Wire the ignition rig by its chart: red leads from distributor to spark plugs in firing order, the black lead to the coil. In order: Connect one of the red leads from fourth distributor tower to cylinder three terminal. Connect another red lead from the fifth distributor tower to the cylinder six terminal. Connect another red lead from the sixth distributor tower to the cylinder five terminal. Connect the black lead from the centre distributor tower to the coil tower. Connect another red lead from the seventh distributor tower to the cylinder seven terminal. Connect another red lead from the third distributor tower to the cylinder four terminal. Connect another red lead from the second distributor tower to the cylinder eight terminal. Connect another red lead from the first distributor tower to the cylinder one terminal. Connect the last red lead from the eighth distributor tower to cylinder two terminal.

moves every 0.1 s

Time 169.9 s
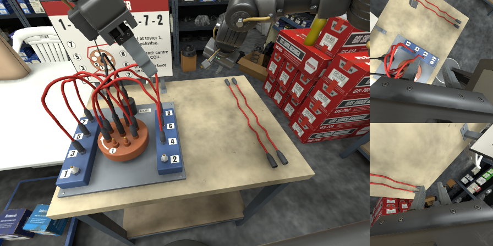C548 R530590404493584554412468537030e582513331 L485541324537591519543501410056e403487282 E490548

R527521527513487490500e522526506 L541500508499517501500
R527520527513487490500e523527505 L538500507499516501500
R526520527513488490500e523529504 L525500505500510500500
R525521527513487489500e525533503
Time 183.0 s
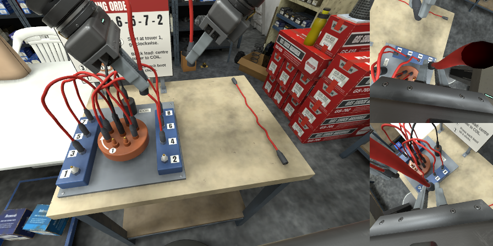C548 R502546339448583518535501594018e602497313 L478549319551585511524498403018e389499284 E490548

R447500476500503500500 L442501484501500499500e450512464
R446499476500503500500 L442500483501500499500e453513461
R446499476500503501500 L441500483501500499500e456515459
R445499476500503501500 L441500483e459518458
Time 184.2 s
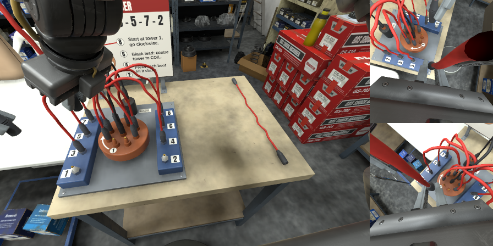C548 R444559313450583523544502590018e541488312 L417563302555582514523500403017e348524241 E490548

R496555500500500500500 L495558500
R503555508 L504557503
R505553516 L509553506e497516506
R507547526 L513547510
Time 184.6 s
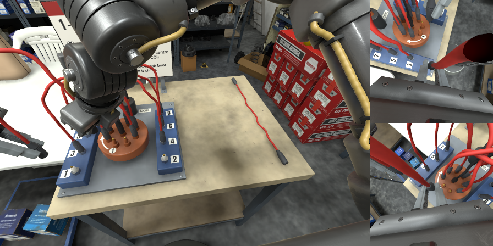C548 R445580317450583523544502590018e535499319 L418585303555582513523500403017e345534240 E490548

R507542531e505530522 L515541512
R506537525e503526517 L512536509
R504533513 L507533505
R501521503 L502521501
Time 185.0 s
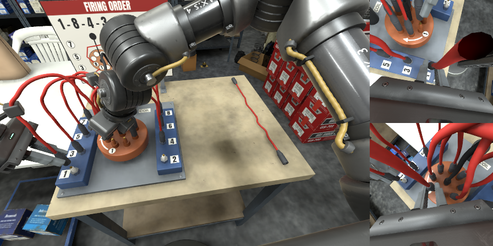C548 R446594325450583523544502590018e535510326 L422599306555583513523500403017e346537246 E490548

L500509499
R500501499
hold
hold
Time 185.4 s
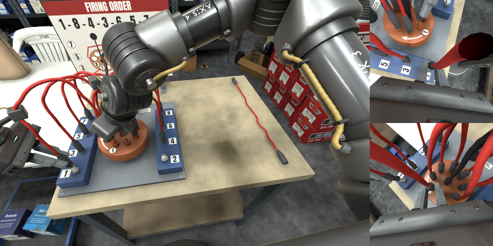C548 R446595325450583523544502590018e535512327 L422600306555582514523501403017e346539247 E490548

hold
R500501501 L499502500500499502500
R500503501 L499504500500499503500
R501508501 L500509500
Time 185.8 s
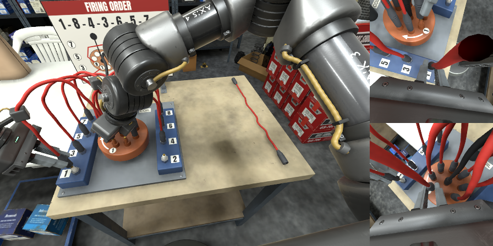C548 R446596326450583523544502590018e535512327 L422601306553584514524501403017e346538247 E490548

R501513500 L501513500499500501500
R500517500 L501516500
R500518500 L500518500
R500519500 L500519500
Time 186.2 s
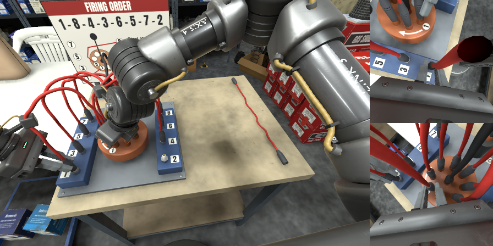C548 R446602326449583523544502590018e534517329 L422607306553584514524500403017e346541249 E490548

R500519500 L500519501
R500516500 L499517501
L499513501499500501500
R500513501
hold
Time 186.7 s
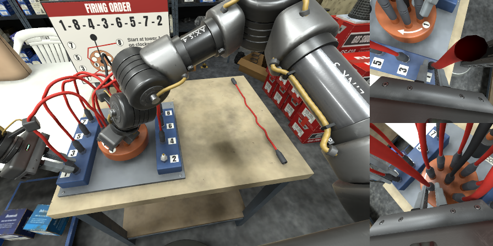C547 R446604327448582525544501590018e533520331 L421609307553583515524502403017e345542250 E490548

hold
R500506501e496497497 L499506501
R500501501498500497510 L499501501499500501510
R500500501498500497507 L499500500499500501508
hold
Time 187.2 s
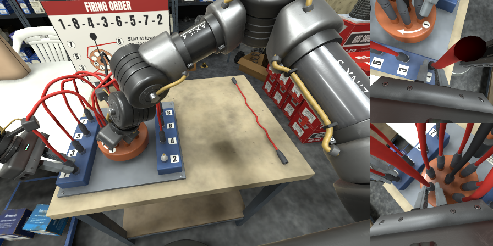C548 R447603326449583524544502590022e533518329 L422608306553584514524501403023e346542249 E490548

R500499500 L500499500
R502495498 L499496500
R512479494 L492486498
R520462487 L484473496
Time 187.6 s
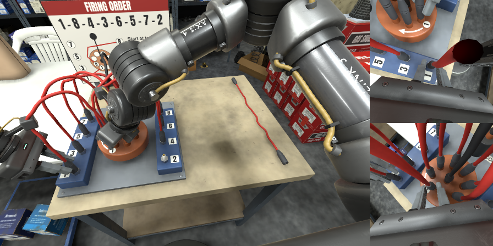C548 R448600325450583523544502590025e535515328 L421607306553584514524501403025e346541247 E490548

R517451477e517458484 L480465493
R507449469e506457476 L481463491
R499446472e504458473 L482462490
R496444480e508462474 L485463490
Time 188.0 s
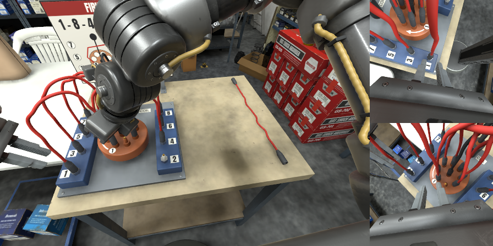C548 R452581315450583523544502590025e539499321 L413593303552584514525501403025e344538240 E490548

R497439491e513465476 L490460493
R500438497e516469478 L495459496
R501438500e517472478 L499457498
R502440502500499500505e516475477 L500458499
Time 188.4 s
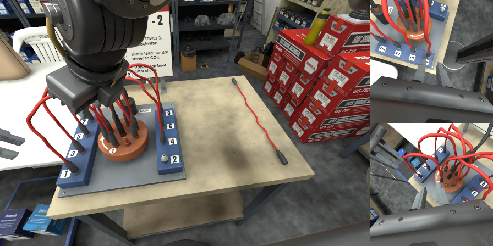C548 R451557313450583523544502590025e545486311 L410576301552584514524501403025e345533236 E490548

R508447509502496497500 L500458500e507477503
R517458519505493494500 L500458500e508474502
R527481530507490491500 L501458501e510469499
R534502537509487489500 L502458501e511468497
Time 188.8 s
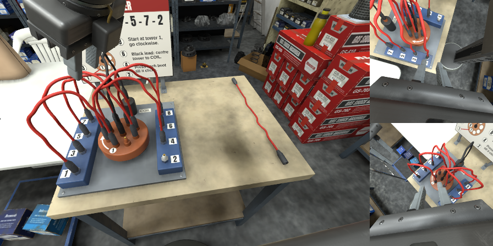C548 R457540319454586524536494593030e553479305 L410560301552584514524501403025e348523237 E490548

R537516540509486487500 L502458501e514464495
R537518541510486487500 L503458501500500500531e515466498
R537518540510486487500 L509461503500500501500e516469504
R537518540510486487500 L518467505e516473511
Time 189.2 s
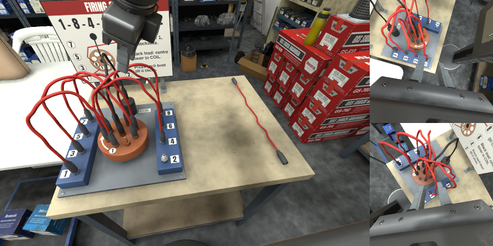C548 R471546335464589527515477596030e559481308 L411543301552584514524501403039e353510236 E490548

R537518541510486487500 L529477509499500502500e516477516
R537518541510486488500 L536488511e515483519
R537518541510485487500 L540496513499500502500e515486522
R536517540510486487500 L540499512
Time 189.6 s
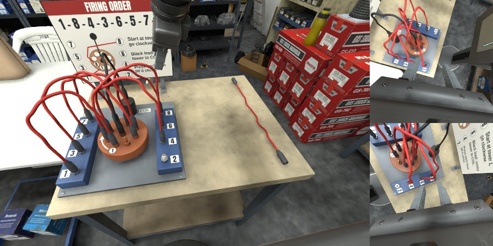C548 R486553351474591533491464593030e564482310 L424537305550586513524500403056e359502243 E490548

R536518539510486487500 L541500512500500502500
R536519538510486487500 L540501512
R536520539510486487500 L541500512500500502500
R536520539510486487500 L541500512
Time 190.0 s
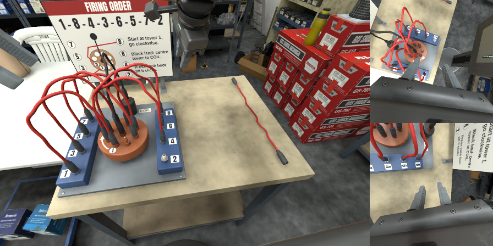C548 R500561366483590541467456583030e568485313 L440537310547587513524501403056e367497254 E490548

R535521537510486488500e510508508 L540500512499500501500e525485525
R535522536510485487500e513513512 L540500512499500501500
R535522535510485487500e516519516 L540500512499500502500
R535524536510486487500e521526519 L541500512500500502500
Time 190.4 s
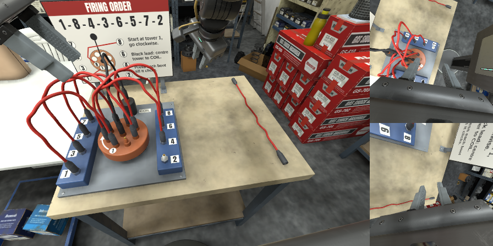C548 R514569381489586549443454568030e573491318 L456537315545588511524500403056e378491264 E490548

R535525535510486488500e522529519 L541500513500500502500
R534527535510486488500e526534520 L541500513
R534526534510486487500e528537519 L540500512499500501500
R534526533510486487500e527536516 L540500511499500502500
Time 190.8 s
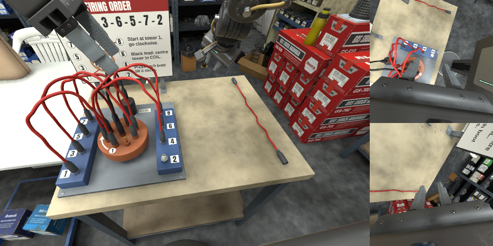C548 R527580395492581559424457549030e583504326 L472537320543590511524500403056e391487273 E490548

R533526533510486487500e528537513 L540500512
R534526533511485487500 L541500512500500502500
R534526534511485487500e527534507 L540500512500500502500
R533525533510485488500e526534505 L538500511
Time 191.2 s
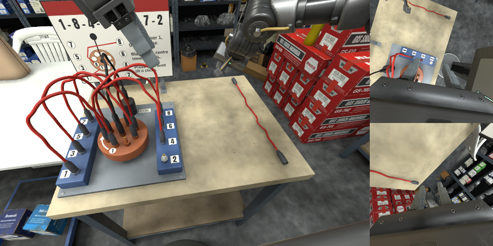C548 R540590408494573568410467527030e593517330 L488537325540591510524500403056e407484280 E490548

R532526533510486488500e527537503 L524500507500500501500
R532526533510486488500e525537502 L510500503
R532525534510485487500e523535500
R531524533510485487500e521535499
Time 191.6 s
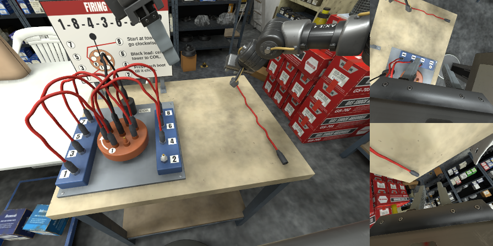C548 R555602423491565576401483503030e605535331 L494537327539591510524500403056e414483282 E490548

R531524533511485487500e517534499
R530526533510486488500e513537499
R522525530508489491500e503533503
R512523525505493495500
